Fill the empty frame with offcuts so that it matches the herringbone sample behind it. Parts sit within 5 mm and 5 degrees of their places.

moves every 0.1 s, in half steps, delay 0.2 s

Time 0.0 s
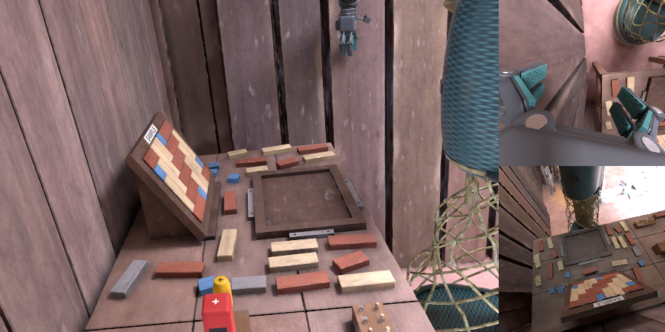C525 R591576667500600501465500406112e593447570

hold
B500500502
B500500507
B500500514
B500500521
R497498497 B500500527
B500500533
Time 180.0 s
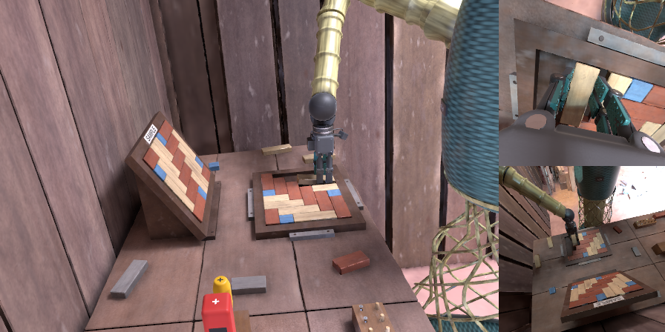C525 R544650544497600500501500400039e579507622

hold
R502500499
R504498500496500500500
R501494502483500500500
R498490501472500500500
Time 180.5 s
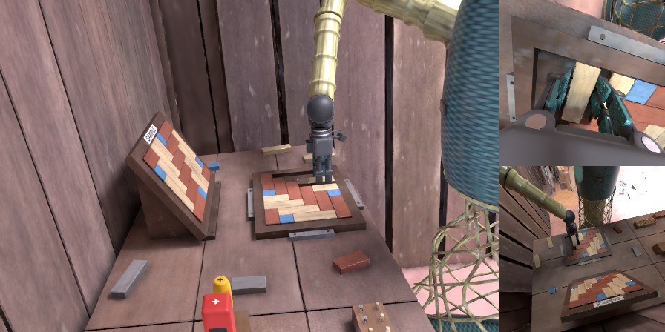C525 R543651544499600501501501400046e577508621

R500492489478500500500
R501498474
R499500470
R499500477e487506494
R503498490
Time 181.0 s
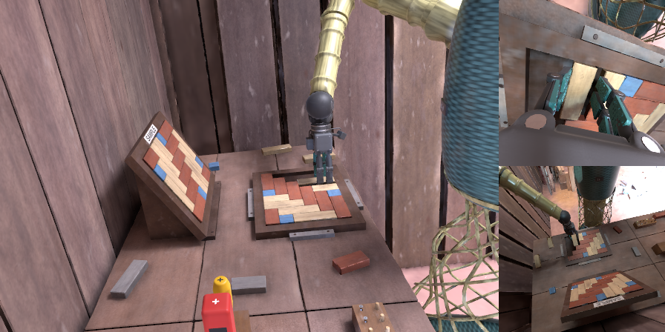C525 R543650542499599486502486401046e584510626

hold
hold
R499500496
hold
hold
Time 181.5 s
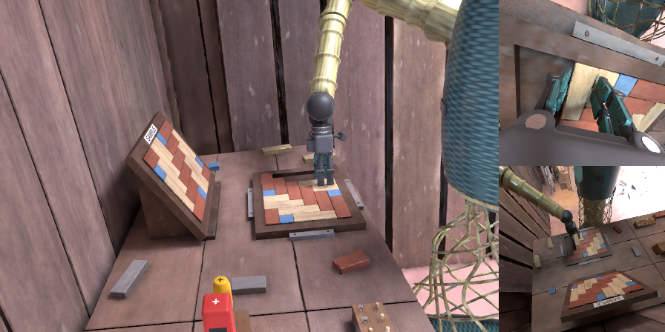C525 R543650539499599486502486401046e583511626

R499492503
R500484504500500500506
R502472510
R504464520500498500509
R508472548502498499500e558484527
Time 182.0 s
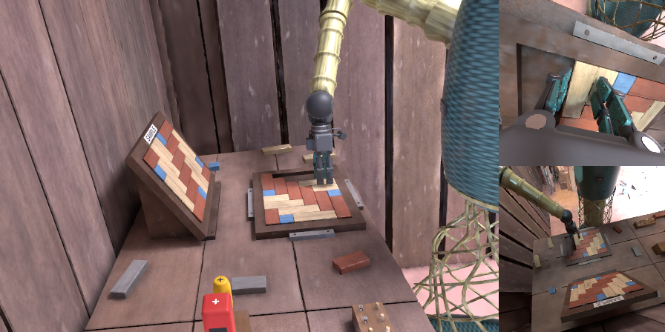C525 R543648539499599486502486401050e584509626

R514486578506496500505e575496537
R514496596507494502500e584502540
R515500599506494500500e586504537
R515500597506494500500e584506533
R515500597508494499500e581510531
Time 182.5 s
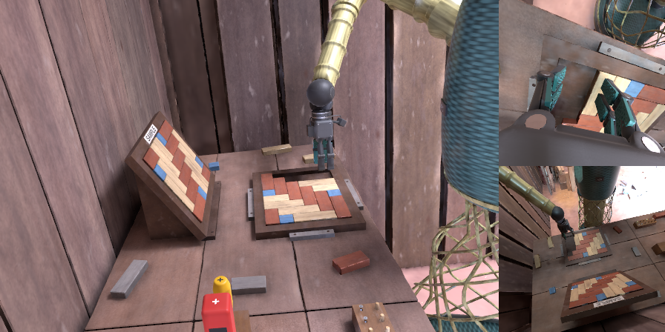C525 R546642555499599489505489401064e602506634

R515500599508494499500e579512527
R518502600508494499500e580512524
R517502599511494500500e574514518
R514502591509494501500e565514513
R508508570508496499500e543512511
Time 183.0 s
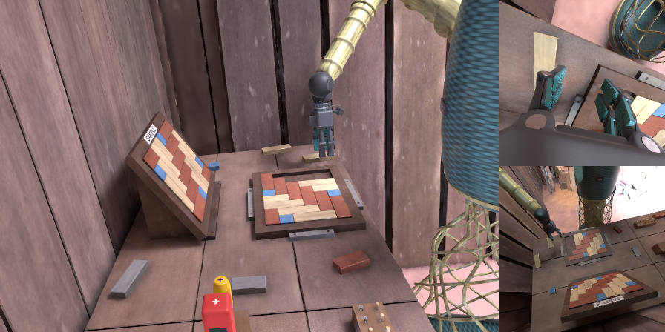C525 R551642583500600494510494401064e627510643

R506512549508496499500
R504512526
R501506508
hold
hold
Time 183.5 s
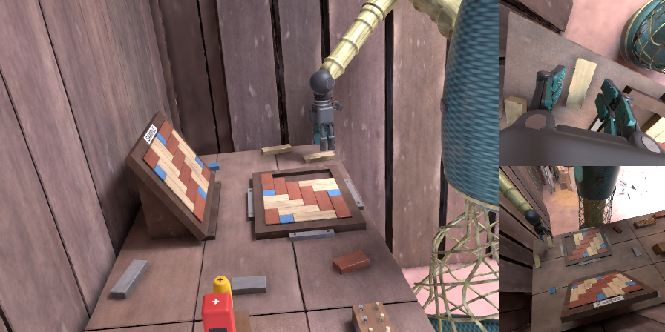C525 R553645600500600500514500401064e638514645

hold
R499500498
R499504498500500500488
R502520499
R504536499
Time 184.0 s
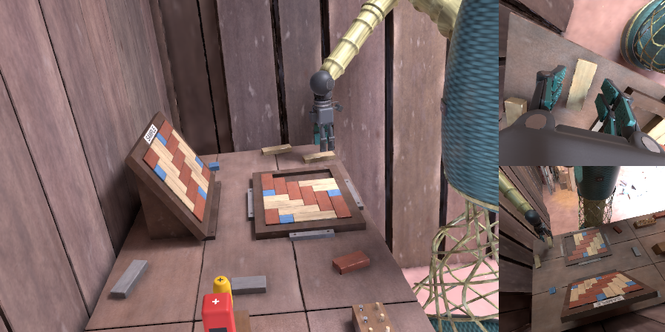C525 R554645600500600500514500401064e637513645

R502536499
R500526500e488514503
R500512500
hold
hold
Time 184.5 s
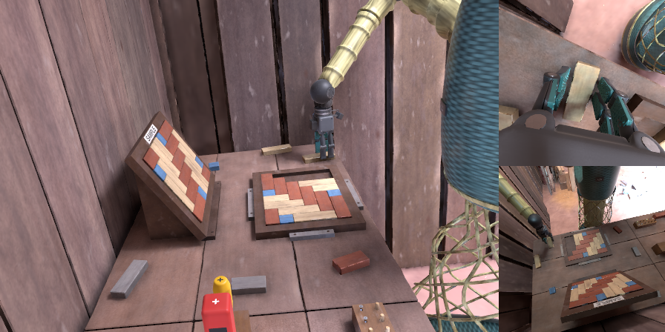C525 R554653600500600500514500401052e632516645

R499498498500500500460
R501498497500500500460
R501500497500500500460
R500500500500500500460
hold
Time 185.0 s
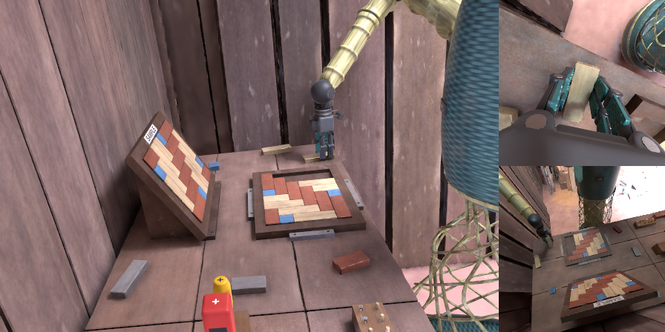C525 R554653600500600500515500401039e632516645

hold
hold
R499488498
R499474496
R496452491e521484498
R492438480e517476495
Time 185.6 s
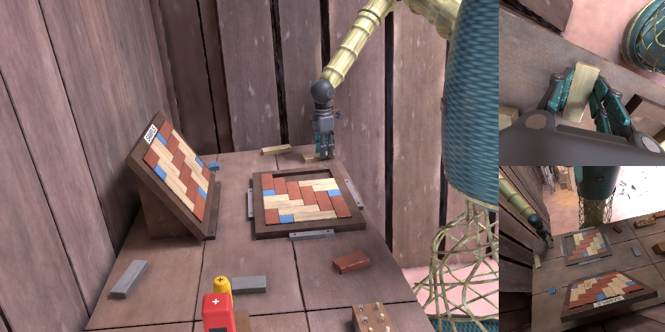C525 R554652600500600500514500401039e633516645

R480452450500504500500e471466486
R468476424501506497500e420464476
R460492410499506498500e398468469
R461496408498508501500e398474465
R463498407498508501500e399480462
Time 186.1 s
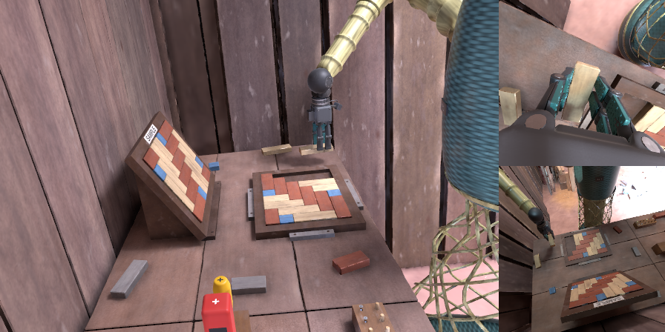C525 R549641590500600501512501401039e627508642

R461500408498506501500e399486456
R460500408498506501500e402488453
R462500414498508501500e411494453
R471506432e429500461
R482512453499504503500e451506474
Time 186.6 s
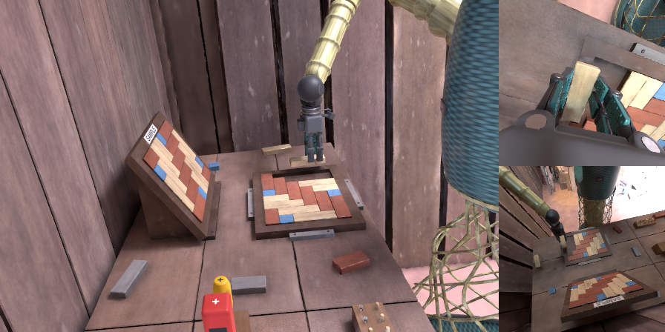C525 R538640565501600500505500400039e598502630

R490512476
R497508493500502500500
hold
hold
hold
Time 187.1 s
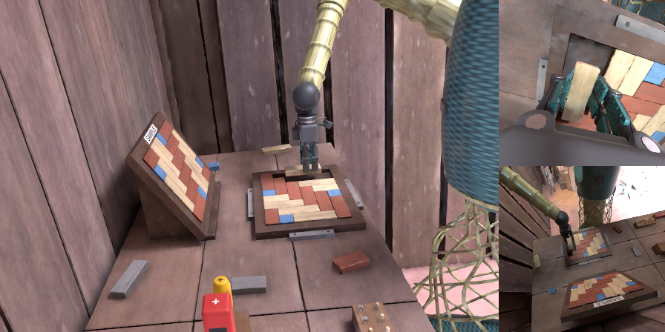C525 R534643554500600500502500400039e585502624

R499508498501500502500
R499520498
R497526499
R496528500
R497522499
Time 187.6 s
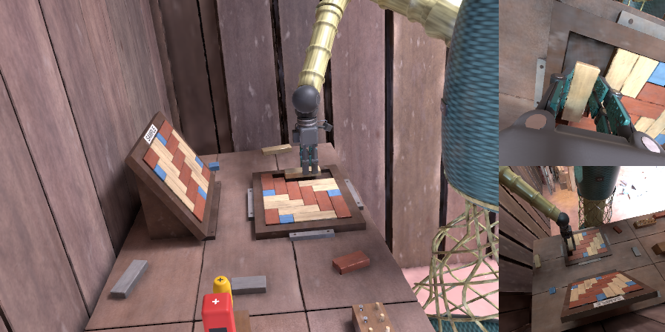C525 R533646553499600501502501400039e584503623

R497516499501502502500
R498510501
R497504499500500500510
R497502499500500500507
hold
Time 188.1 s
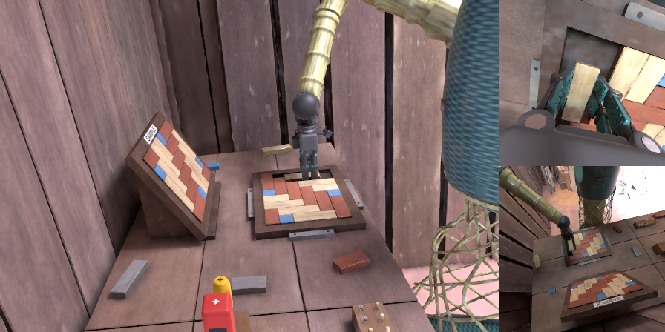C525 R533650553499600500501500400039e580506622

hold
R500498500498500501500
R501494502485500500500e538518532
R500490500472500500500
R500492489478500500500
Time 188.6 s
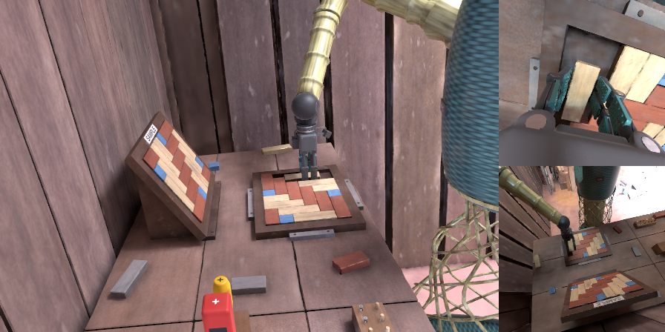C525 R533650553499600498501498400046e580507622

R501498476
R499500470
R501500474500500500500
hold
R503500501
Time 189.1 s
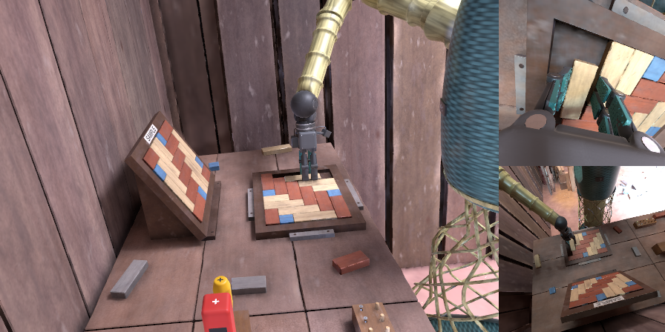C525 R532650549500599487501487401046e586510627

hold
R499498496
hold
hold
R499494503
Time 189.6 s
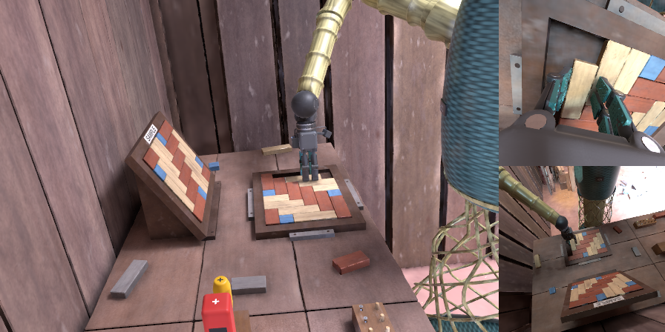C525 R533649548499599486501486401046e585510627

R498486507500500500506e516498509
R499472513e529492514
R495462526500498500512e538486515
R486472557503496501500e547492522
R477490589504496500505e552504529
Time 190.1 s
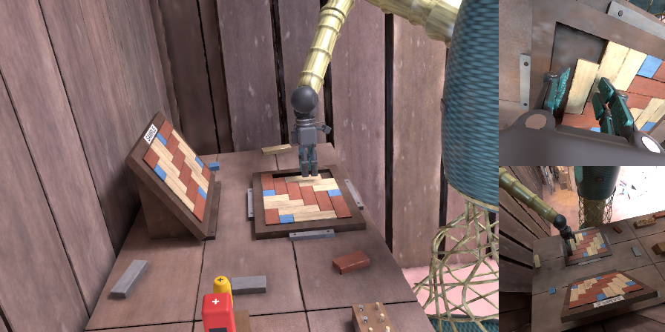C525 R532645551499599486502486401055e589509628

R474500603506494500500e550512530
R475500605506494500500e546514525
R475500605506494500500e543512522
R475500605507494502500e538512520
R473500605507494502500e533514517
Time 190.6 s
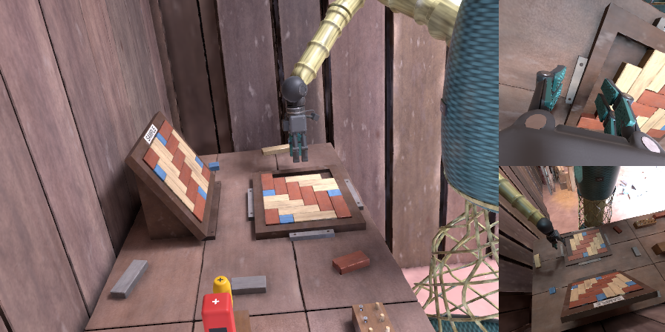C525 R527642576500599490506490401064e603510636

R475500606506494500500e527514513
R475500606506494500500e521512511
R475500605507494502500e516512509
R475502605509494501500e509514507
R474502598508494499500e504514505
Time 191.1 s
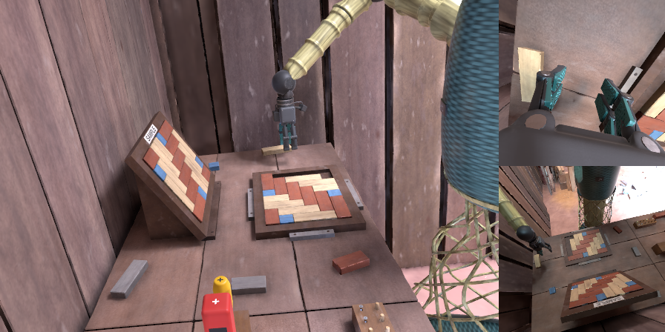C525 R520642606500600494512494401064e612514640

R478504580506494500500
R484510558506494500500
R493508531
R497504508503500501500
R499502498
